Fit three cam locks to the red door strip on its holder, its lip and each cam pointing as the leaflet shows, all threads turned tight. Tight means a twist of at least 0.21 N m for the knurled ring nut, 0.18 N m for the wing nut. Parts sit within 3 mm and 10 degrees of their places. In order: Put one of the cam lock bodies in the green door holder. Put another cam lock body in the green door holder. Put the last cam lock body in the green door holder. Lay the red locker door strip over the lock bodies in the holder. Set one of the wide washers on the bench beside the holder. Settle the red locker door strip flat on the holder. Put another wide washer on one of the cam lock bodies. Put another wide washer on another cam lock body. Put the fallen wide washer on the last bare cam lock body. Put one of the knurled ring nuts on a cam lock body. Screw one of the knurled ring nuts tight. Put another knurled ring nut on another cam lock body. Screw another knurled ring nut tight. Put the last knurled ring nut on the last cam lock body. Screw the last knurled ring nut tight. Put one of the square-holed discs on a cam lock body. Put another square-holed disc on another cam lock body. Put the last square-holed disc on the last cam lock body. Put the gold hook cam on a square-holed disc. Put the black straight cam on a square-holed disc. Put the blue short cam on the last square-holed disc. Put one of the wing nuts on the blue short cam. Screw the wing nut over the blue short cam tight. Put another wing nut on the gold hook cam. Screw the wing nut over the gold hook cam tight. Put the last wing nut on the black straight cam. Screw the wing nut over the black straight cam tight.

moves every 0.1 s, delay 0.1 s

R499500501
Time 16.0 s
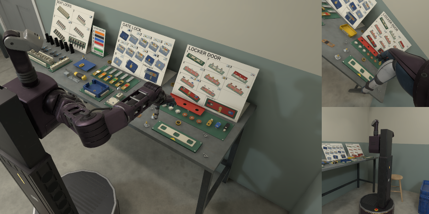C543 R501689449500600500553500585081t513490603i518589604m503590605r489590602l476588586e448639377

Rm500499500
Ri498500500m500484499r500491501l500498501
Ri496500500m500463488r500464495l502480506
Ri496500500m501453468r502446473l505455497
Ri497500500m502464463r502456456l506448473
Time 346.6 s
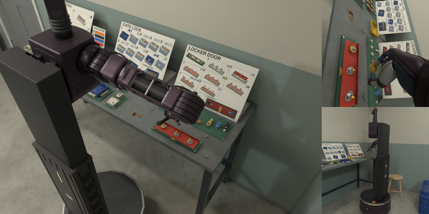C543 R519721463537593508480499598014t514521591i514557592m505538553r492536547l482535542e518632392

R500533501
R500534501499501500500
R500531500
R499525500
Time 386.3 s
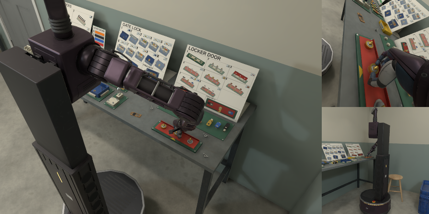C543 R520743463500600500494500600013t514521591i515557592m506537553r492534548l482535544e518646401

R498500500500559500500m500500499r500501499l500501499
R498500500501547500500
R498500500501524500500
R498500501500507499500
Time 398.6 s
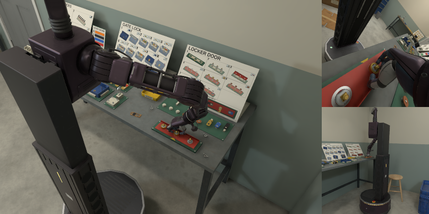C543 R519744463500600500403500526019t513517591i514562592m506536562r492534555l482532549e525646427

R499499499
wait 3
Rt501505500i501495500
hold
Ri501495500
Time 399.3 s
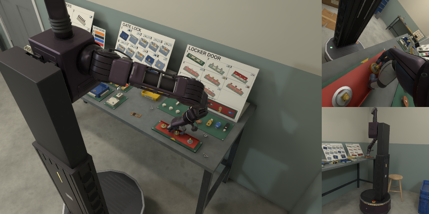C543 R519744463500600500403500526016t514519591i514560592m506536562r492534555l482532550e525646427

Rt500498499i500499499
Rt500507497i501491496m500500499r500500499
Rt502516493i503483491m500500497r500500497l501501498
Rt502522491i504479488
Rm500500497
R498500500500501500500t502523489i504478487m500500497r500500498l501500498
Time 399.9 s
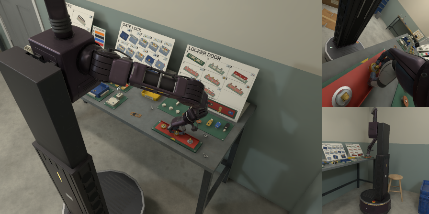C543 R519744463500600500404500526013t514521590i515557591m506536559r492534552l482533548e525646427

R499500500500504500500r500500498
R499500500500508500500m500500497r500500498l500500498
R499500501500511500500
R499500501500516500500t504522489m500500497r500500498l500500498
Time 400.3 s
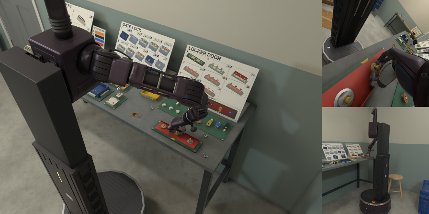C543 R519744463500600500406500535013t512522591i515557592m506536556r492534550l482533546e525646425

R499500501500522500500
R500500501500526500500
R500500501500528500500m500501499r500501498l500501499
R500500501500524500500
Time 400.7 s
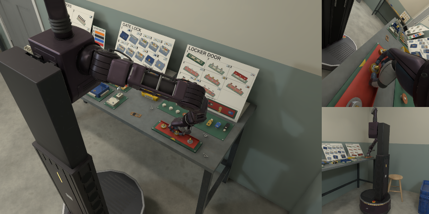C543 R519744463500600500423500563013t511521591i515557592m506537554r492534549l482533544e524645418

R500500501500517500500
R500500501500512500500
R500500501500510500500
R500500501500510500500t508523488r499501499l500501499
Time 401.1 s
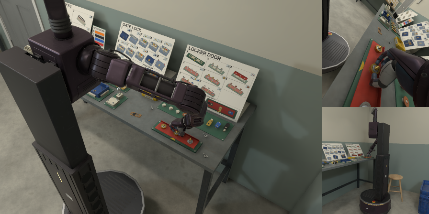C543 R519744463500600500436500577013t510521591i516557592m506537553r492535547l482534543e524644415

R500500501500510500500
R501500501500509500500
R501500501500509500500
R500500501500510500500
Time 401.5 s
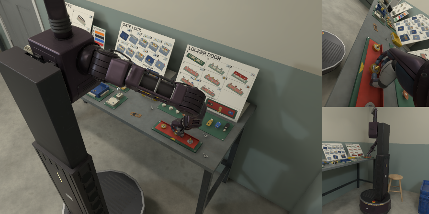C543 R519744463500600500446500584013t510522591i516557592m506537553r491535547l482535543e523644413

R500500501500510500500
R501500501500510500500
R501500501500510499500
R501500501500510499500t510523488r500501500
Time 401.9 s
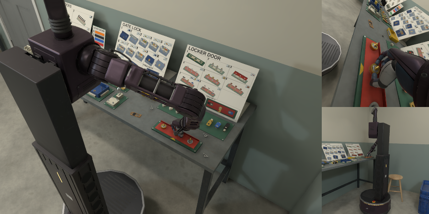C543 R519744463500600500457500590013t510522591i516557592m506537553r491535547l482535543e523644410

R499500501500497500500
R499500501500493501500
hold
R499500501
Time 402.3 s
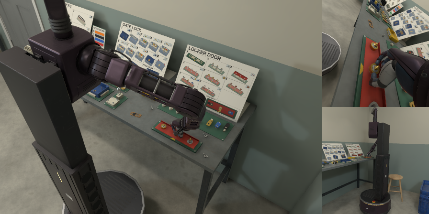C543 R519744463499600500454500589013t511521591i516557592m506537553r491536547l482535543e523644411

hold
R499500501500503500500
R500500501500508499500
R500500501500509499500
Rt509523487i503479487
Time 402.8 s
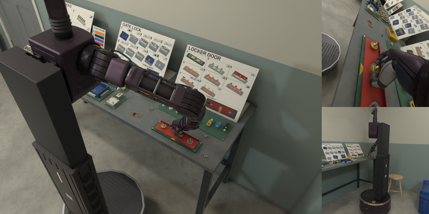C543 R519744463500600500459500591013t511521591i516557592m506537553r491536547l482535543e522644409

R500500501500503500500
hold
hold
hold
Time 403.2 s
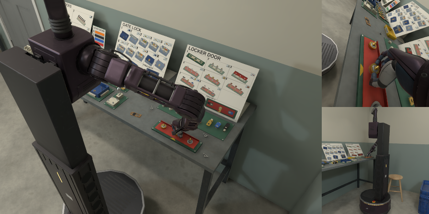C543 R519744463500600500462500592013t511522591i516557592m506537553r491536547l482535543e522644409

R500500502t511523487e498503497
Re496506493
Re495507492
Re494508491
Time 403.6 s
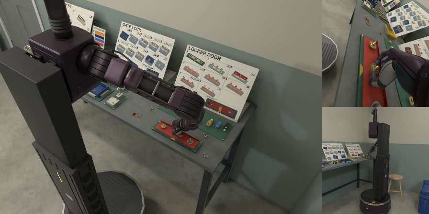C543 R519744463500600500462500592013t513521591i516557592m506537553r491536547l482535543e521645407

Re493509490
Re493509490
Re492509490
Re492510490
